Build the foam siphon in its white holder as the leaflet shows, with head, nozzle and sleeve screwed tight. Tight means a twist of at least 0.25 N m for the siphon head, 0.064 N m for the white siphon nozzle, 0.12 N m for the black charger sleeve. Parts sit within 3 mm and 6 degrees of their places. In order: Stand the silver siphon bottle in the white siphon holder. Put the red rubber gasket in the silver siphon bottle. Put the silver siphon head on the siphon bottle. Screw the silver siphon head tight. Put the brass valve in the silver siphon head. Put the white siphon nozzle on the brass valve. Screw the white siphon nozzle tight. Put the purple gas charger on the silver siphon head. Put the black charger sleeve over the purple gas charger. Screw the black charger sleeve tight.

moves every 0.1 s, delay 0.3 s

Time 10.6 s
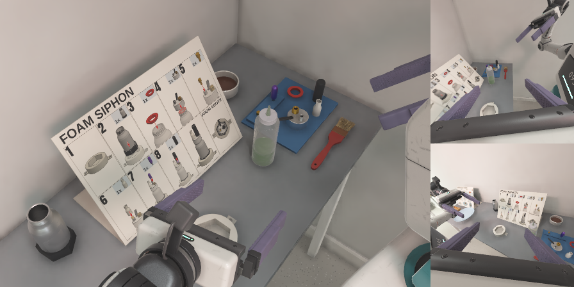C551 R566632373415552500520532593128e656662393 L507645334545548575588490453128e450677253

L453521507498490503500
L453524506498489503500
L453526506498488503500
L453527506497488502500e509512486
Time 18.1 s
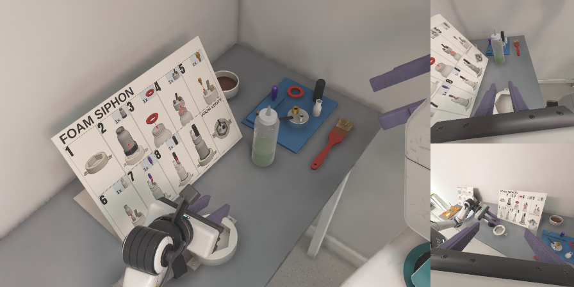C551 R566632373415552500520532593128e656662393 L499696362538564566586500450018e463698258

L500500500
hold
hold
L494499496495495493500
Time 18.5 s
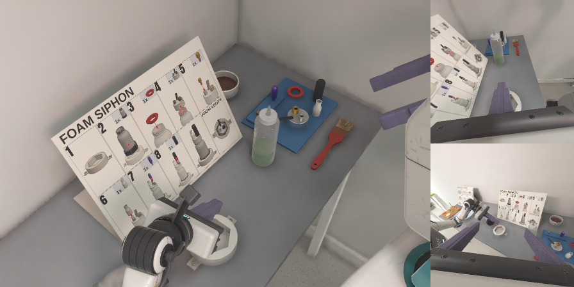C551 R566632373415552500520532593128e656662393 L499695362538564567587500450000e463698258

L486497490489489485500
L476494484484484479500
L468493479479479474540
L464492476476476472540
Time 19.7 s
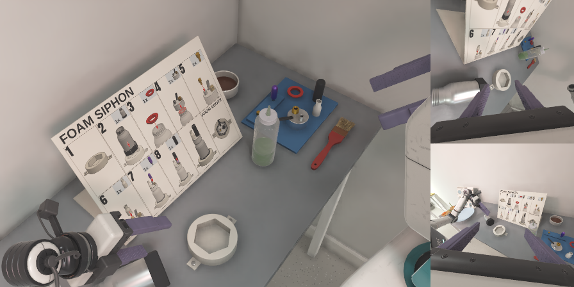C551 R566632373415552500520532593128e656662393 L465692339552571548549429551091e453683247

L477517486470472483500e494484500
L484518489470472485500
L491518493471473487500
L497514497477478491500
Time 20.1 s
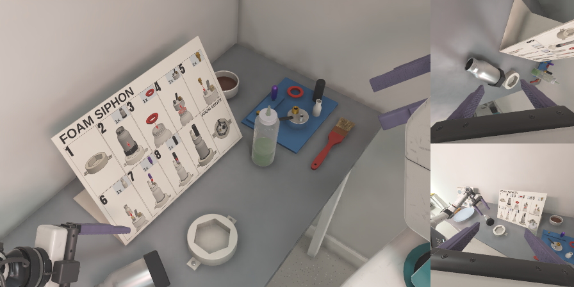C551 R566632373415552500520532593128e656662393 L451698330556574537500455589104e449673245

L501509499484485494500
L501504500491492497500e499497502
Le499496500
hold
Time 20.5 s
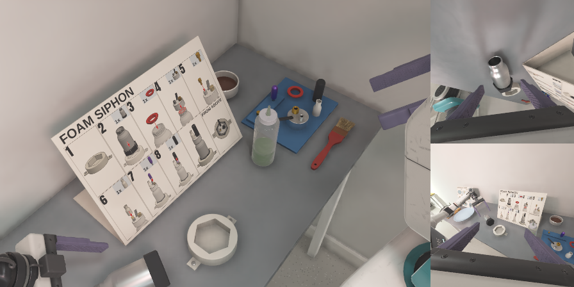C551 R566632373415552500520532593128e656662393 L448704328558576529461495592104e449673248

hold
L504505502
L508511504
L512516505
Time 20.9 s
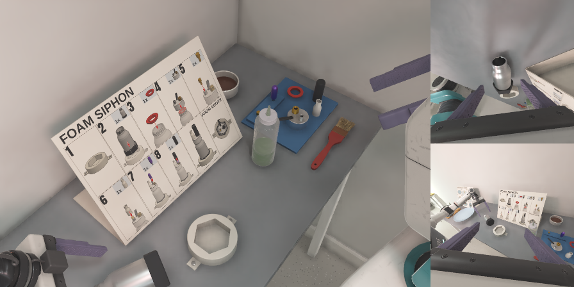C551 R566632373415552500520532593128e656662393 L448705328558577528457500590104e448672248

L514520506
L515521507
L515520507
L513518506
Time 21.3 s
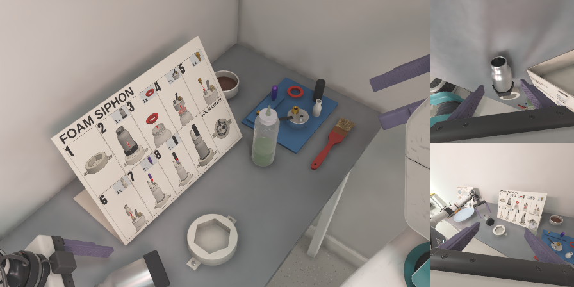C551 R566632373415552500520532593128e656662393 L452710330558577527457500590104e450675247

L511515505
L508511504
L506508503
L503504502
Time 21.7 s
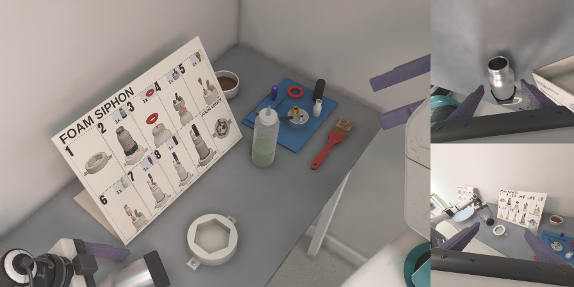C551 R566632373415552500520532593128e656662393 L458719332558577528457500590104e451678247

L501501501
L500500500
L500500500500500500460
L500500500500500500460
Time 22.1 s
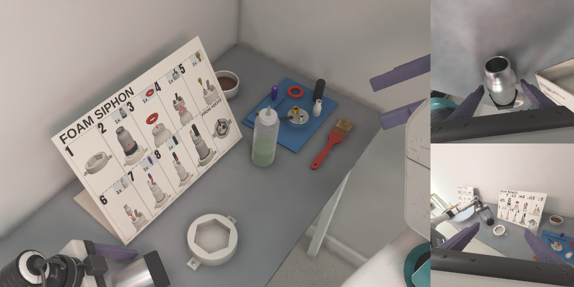C551 R566632373415552500520532593128e656662393 L460722334558577528457500590104e452679247

L500500500500500500460
hold
L500500500500500500460
L500500500500500500460
L500500500500500500490
L500500500500500500490
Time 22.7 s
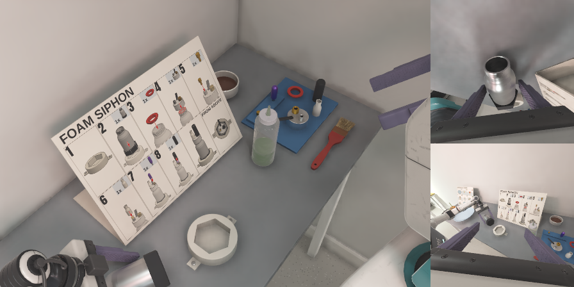C551 R566632373415552500520532593128e656662393 L460722334558577528457500590070e452679247

L500500500500500500490
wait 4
L500492500502501501500
L500484500505504502500
L502479503513513505500
L507478506523521509500
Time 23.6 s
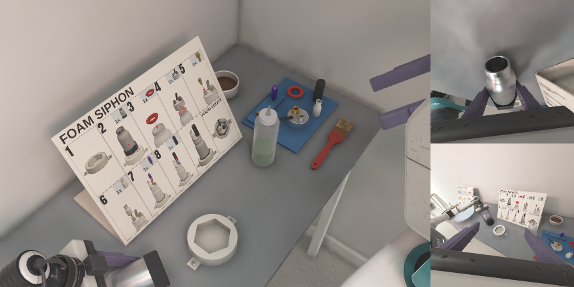C551 R566632373415552500520532593128e656662393 L460722334558577528457500590068e451679246

L513478510529526512500
L518479512531528514500
L523480516531528515500
L527480518531528517500
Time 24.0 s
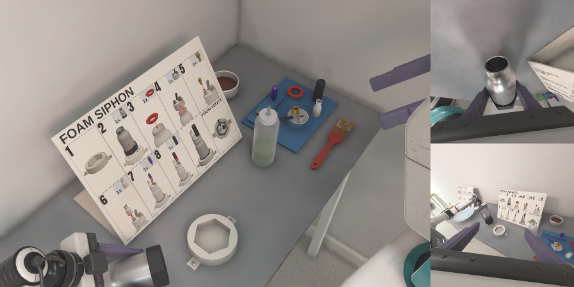C551 R565632373415552500520532593128e656662393 L463713336557575534481472594068e451678244

L530482519530528518500
L531484520530528519500
L531486521530527520500
L531488520529527521500e506514512
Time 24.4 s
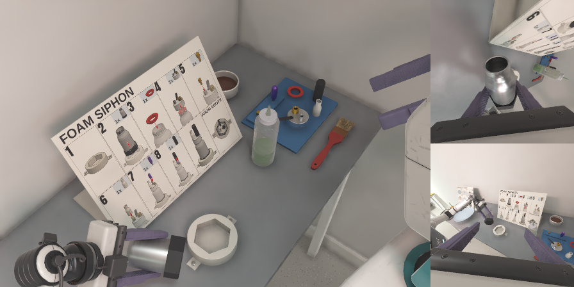C551 R565632373415552500520532593128e656662393 L473705343555571544532434568068e453681244

L529491519528527522500
L526493518528526523500
L523496515528526524500
L519500512528526524500
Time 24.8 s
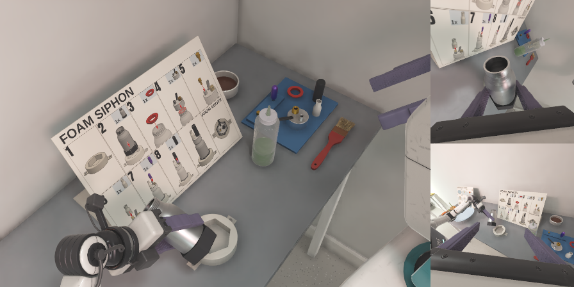C551 R566632373415552500520532593128e656662393 L487699352553567552573433513068e455686249

L514504509526525524500
L509507506523522523500
L505510503516515516500
L501512501508508508500
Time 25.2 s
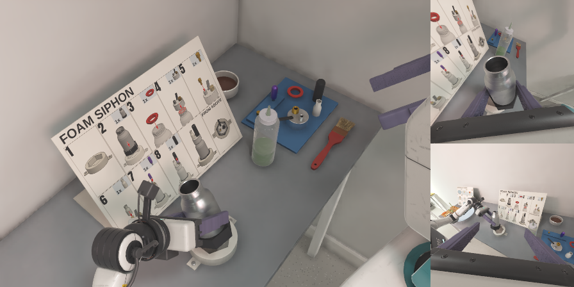C551 R566632373415552500520532593128e656662393 L497699359550563559586471458068e457690251

L499508499503503503500
L499502499
hold
hold
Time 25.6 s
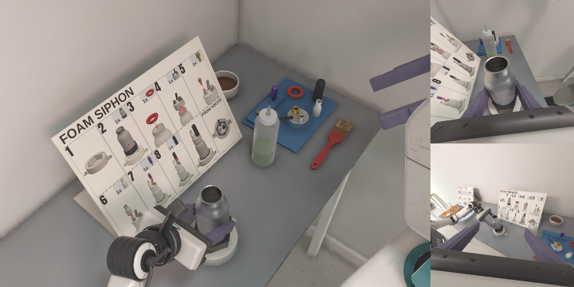C551 R566632373415552500520532593128e656662393 L498704360549561562579500438068e459692249

L500503500
L500507500
L500509499
L500508499
L500510500
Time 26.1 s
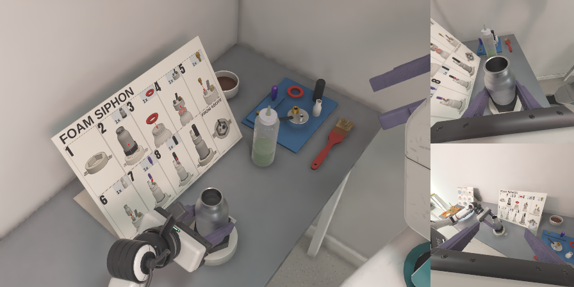C551 R566632373415552500520532593128e656662393 L498705360549561562579500438068e459693248

L500512500
L500511500
L500510500
L500509500
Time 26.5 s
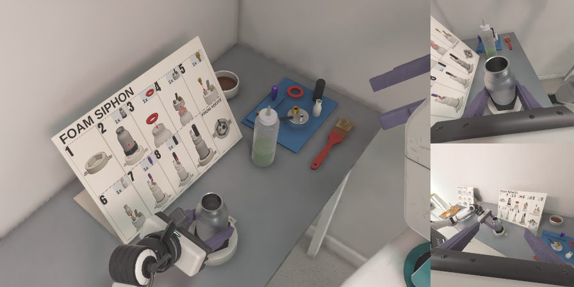C551 R566632373415552500520532593128e656662393 L498710360549561562579500438068e461694247

L499506500
hold
L500501499
hold
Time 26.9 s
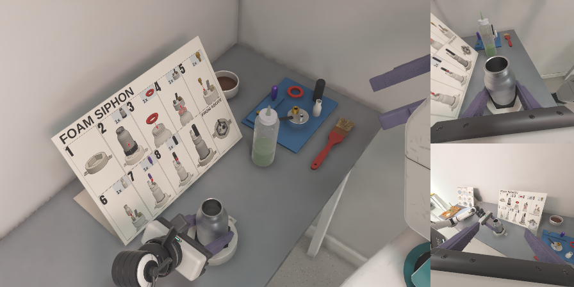C551 R566632373415552500520532593128e656662393 L498715360549561563579500439068e462695246

hold
L500502499500500500518
hold
hold
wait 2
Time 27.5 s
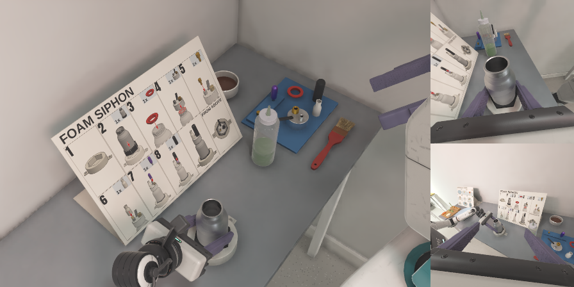C551 R566632373415552500520532593128e656662393 L498715360549561563579500439068e462695246

hold
R499501504500504499500 L496494495
R498503510501508498500 L491489489
R498504516502512497500 L489487486
R497505522502515496500 L490487486
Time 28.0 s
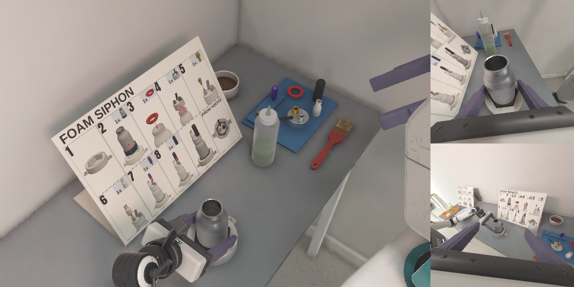C551 R565632374415552501520532593128e656661393 L498715359549561563579500439086e461695245

R496506527501516495500e504481500 L489486486
R494506531501517495460e494484506 L488487486
R493508535501517495460e487488509 L489492485499501501500
R493510537501517495460e482493511 L489498483498501502500
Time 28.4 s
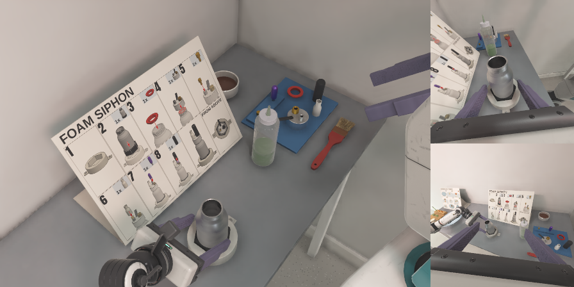C551 R564635382420557519540528587128e660654392 L493709353549561563579500439086e459690238

R493513539501517495500 L487510477496501502500
R493517542500517495460 L485521472495502503500
R493522543500517495467 L487520475496503503500
R493526544500517495500 L490513481497502503500
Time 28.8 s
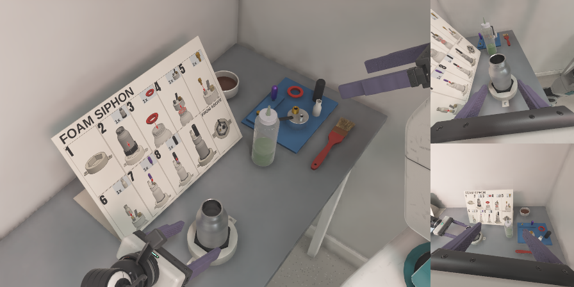C551 R561639398432562539563523574096e653650396 L488707346548563561578501438086e458685231

R493529544500516496500 L494506489497501502500
R494532542500515496500
R495535540500514496500
R495537538499513496500
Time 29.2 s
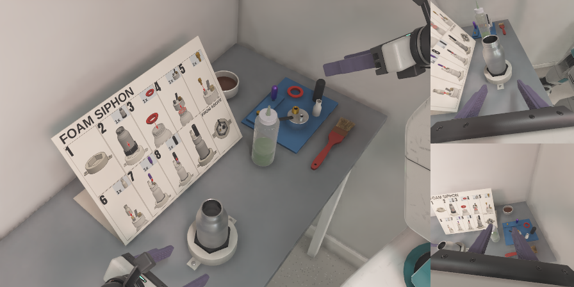C551 R558649417449567554582518555055e646653399 L483714336547569556577500436086e458680224

R496539536499512497500
R496540535499511497500
R497541533499511497500
R498542531499511497500
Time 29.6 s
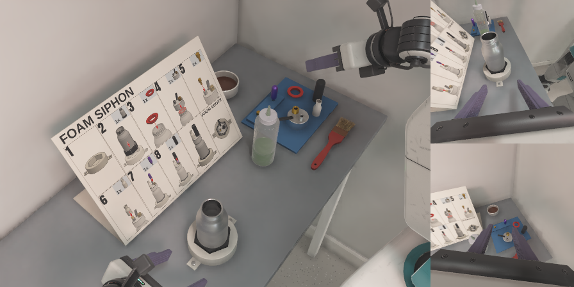C551 R556664435466571562592513536055e641658400 L483714335547569555576500436086e458680225

R499544530499510497500
R499545529499510497500
R499545528499510497500
R500545527499510497500
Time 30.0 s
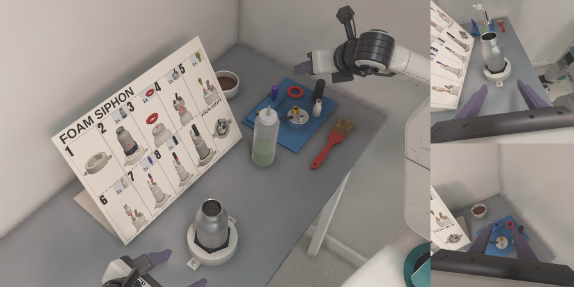C551 R555682449480573565598509520055e636665400 L483714335547569555576500436086e458680225

R501545526499511497500
R502542524499511497500
R502533519498509497500
R503523513498507498500
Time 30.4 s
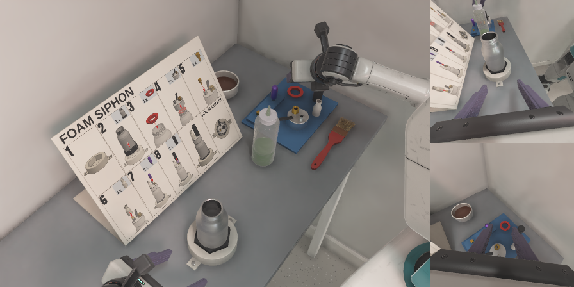C551 R555702462495575566600504504055e627671400 L483714335547569555576500436086e458680225

R501512507
R500505501500501500500
R500501499
hold
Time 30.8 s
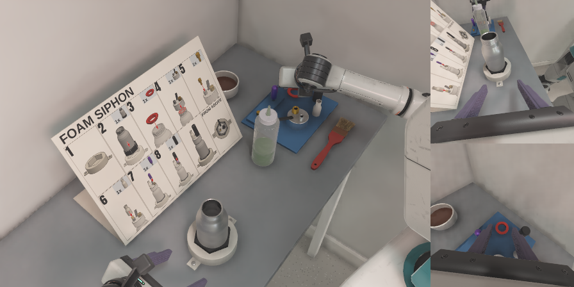C551 R556714470506577564600500491055e621674400 L483714335547569555576500436086e458680225

R500501501
R501506505
R501512509
R501515511
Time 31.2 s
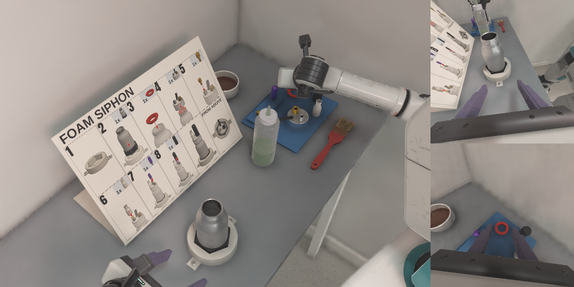C551 R556715470506577564600500491055e621674400 L483714335547569555576500435086e458680225

R501515512
R501512511
R501509508
R500505504
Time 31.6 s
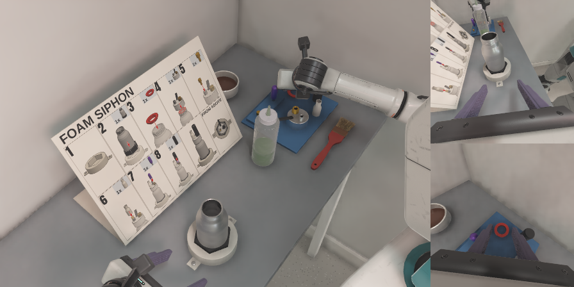C551 R556720474506577564600500491055e619675399 L483714335547569555576500436086e458680225

hold
hold
R500500500500500500493
R501500500
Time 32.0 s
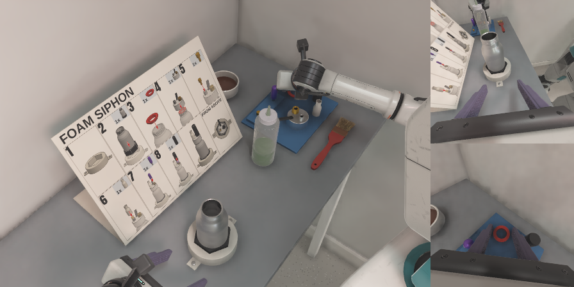C551 R556723477506577564600500491055e619676399 L483714335547569555576500435086e458680225

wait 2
R500500500500500500493
R500500500500500500493
R500500500500500500494
hold
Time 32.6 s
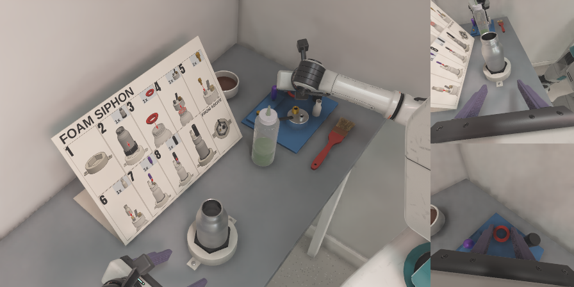C551 R556723477506577564600500491045e619676399 L483714335547569555576500435086e458680225

R500500500500500500493
R500500500500500500504
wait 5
R499492500500499500500
R499484500500497500500
R497477499500493500500
R494474497500488500500
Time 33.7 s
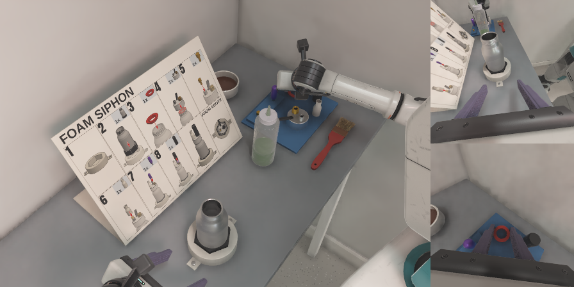C551 R556722477506577564600500491044e619675399 L483714335547569555576500435086e458680225

R489469494500484500500
R486465490500482500500
R481462485500482500500
R477462480500482500500
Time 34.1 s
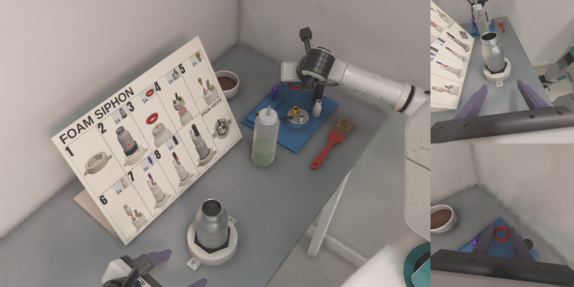C551 R553710475495576564600500509044e624671400 L483714335547569555576500435086e458680225

R475462475499482500500
R473464471499483500500
R472466468500484500500
R472469464500485500500
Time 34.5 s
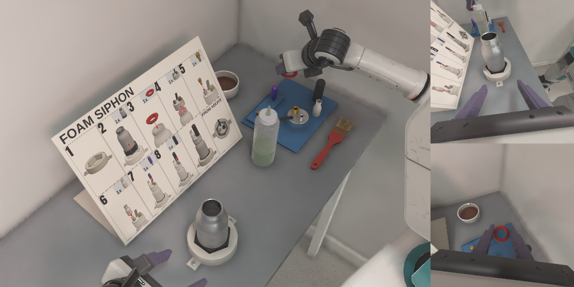C551 R544693467477576560593499536044e626665402 L483714335547569555576500435086e458680225

R472472461499486500500
R472476460499486500500
R473479458500487500500
R474481456500487500500
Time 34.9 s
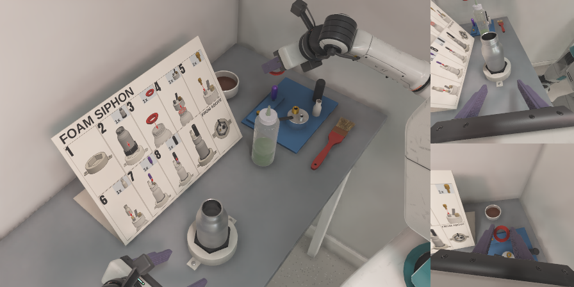C551 R531679451464577553582499557044e622661403 L483714335547569555576500435086e458680225

R475484454499488500500
R475488452499488500500
R476491451500488500500
R477492451500489500500
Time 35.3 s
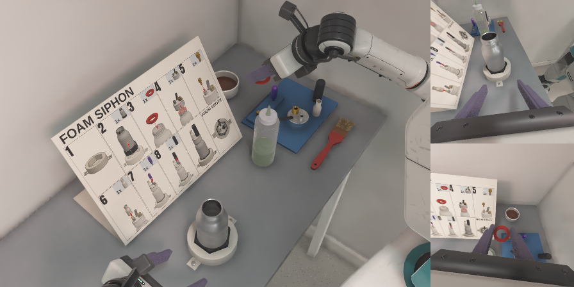C551 R520670431454577545569499572044e615658404 L483714335547569555576500435086e458680225

R478496450499489500500
R479498450499489500500
R481501449500489500500
R482504448500489500500
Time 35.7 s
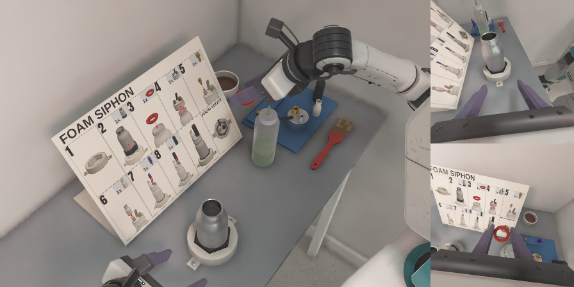C551 R509667409447577536556499583044e606656403 L483714335547569555576500435086e458680225

R482507449499489501500
R483509449499489500500
R485513449500489500500
R486517451500488500500
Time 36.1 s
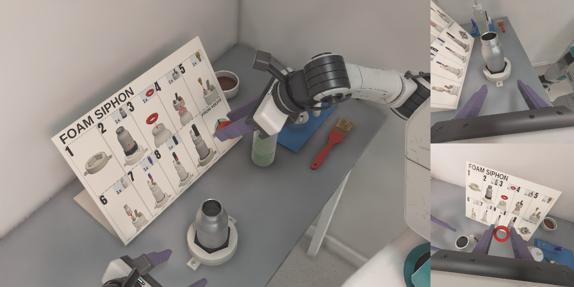C551 R501669386441576527541500591044e596657400 L483714335547569555576500435086e458680225

R488523456499487500500
R491526462499487500500
R495525477500490500500
R498521492500495500500
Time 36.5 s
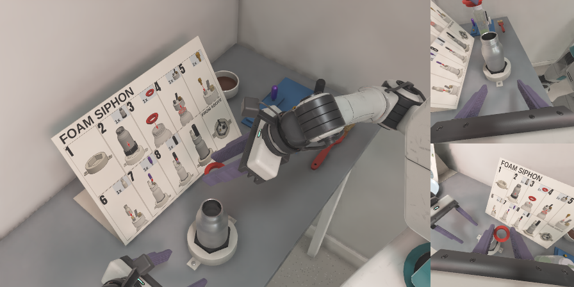C551 R495676364438577516524499597044e587660397 L483714335547569555576500435086e458680225

R500512499
R501504500499499500500
hold
R500499501500500500500
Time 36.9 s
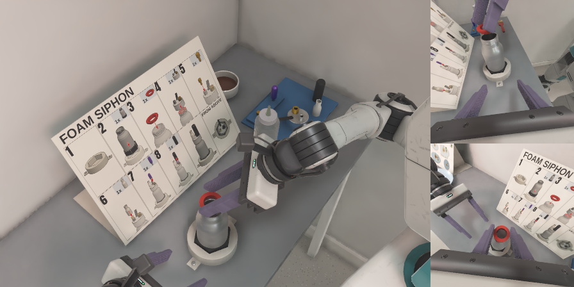C551 R494685358437577510515500599044e587666396 L483714336547569555576500435086e458680225

hold
R500500500
R500501500
R500503500
R500505500
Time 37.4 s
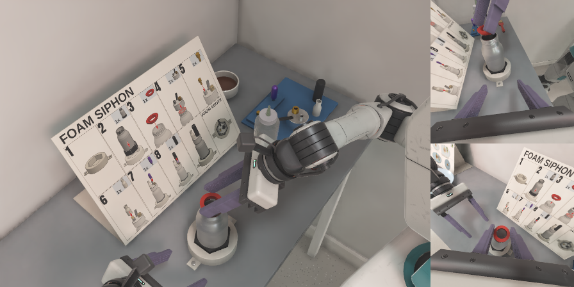C551 R494685358437577509514500599044e588666396 L483714335547569555576500436086e458680225

R500506500
R500505500
R500504500
R500503500
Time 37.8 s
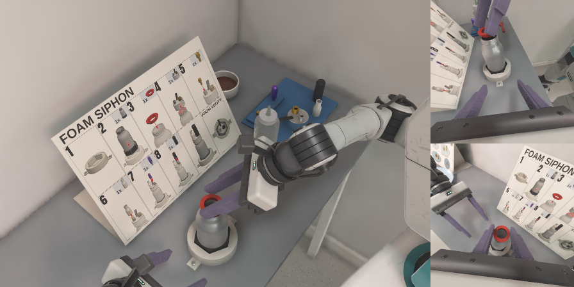C551 R494687358437577509514500599044e588667396 L483714335547569555576500435086e458680225

hold
hold
hold
R500500500500500500514
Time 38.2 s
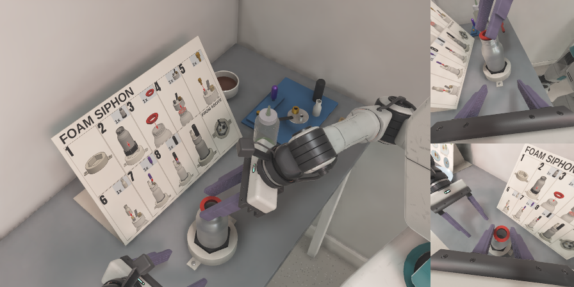C551 R494688358437577509514500599044e589668396 L483714335547569555576500435086e458680225

R500500500500500500513
hold
hold
hold
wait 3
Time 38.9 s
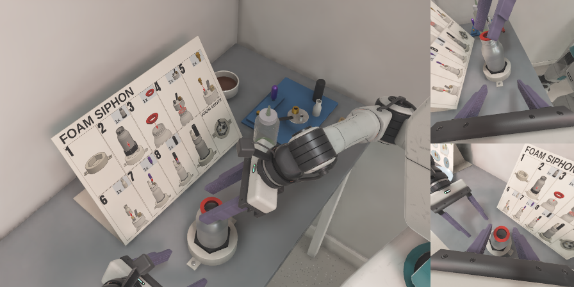C551 R494688358437577509514500599057e589668396 L483714335547569555576500435086e458680225

R506493499
R512486498
R516483499501499499500
R520485501502498496500
R530490507504496493500
R541497515505494490518
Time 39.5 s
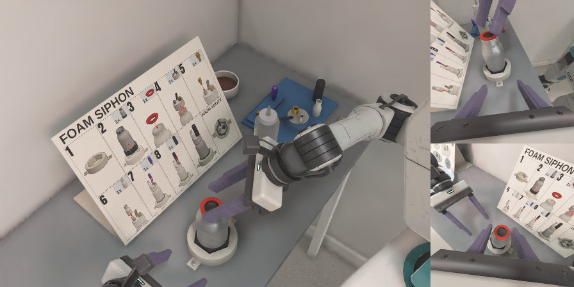C551 R497684357437577509514500599057e590665397 L483714335547569555576500435086e458680225

R545504523505494490500
R544510527505494491500
R542515531504493491500
R539516534503492491500
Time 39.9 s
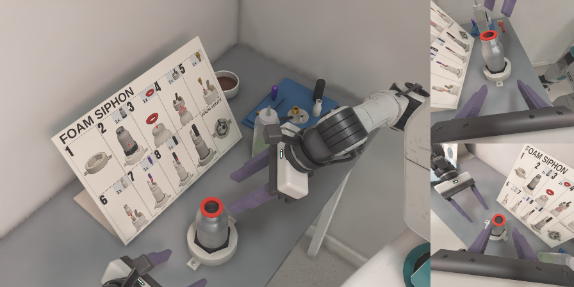C551 R512681362445583510507492599059e600661401 L483714335547569555576500435086e458680225

R537516536503492491500
R534516538503493492500
R531516540503493492500
R528515542503492492500
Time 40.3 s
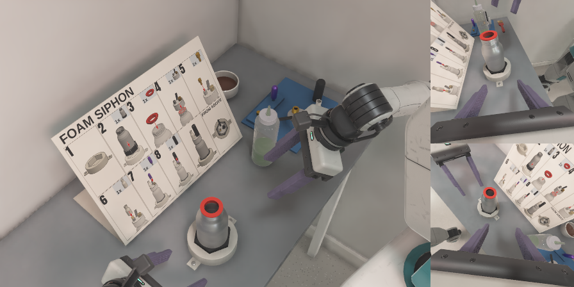C551 R530687376455589509494486599075e622662403 L483714335547569555576500435086e458680225

R525515544502491492500
R523515545502490492500
R520514547503489492500
R517513548503489492500
